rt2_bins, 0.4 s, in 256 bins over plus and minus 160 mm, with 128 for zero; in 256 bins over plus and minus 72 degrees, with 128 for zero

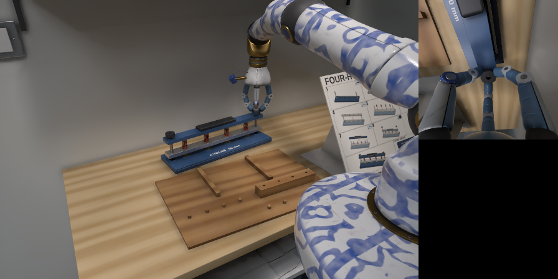R 686 -131 110, 0 0 -100, 78 -62 0, 23, tips 0 -20 146, 17 9 146, -16 9 145. Base. Camera -121 462 488, 80 -40 -44, -46 -89 -4

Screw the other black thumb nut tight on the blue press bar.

0 127 128 128 128 128 55 240 128 125 130 131 131 131 125 130 130 128 128 128
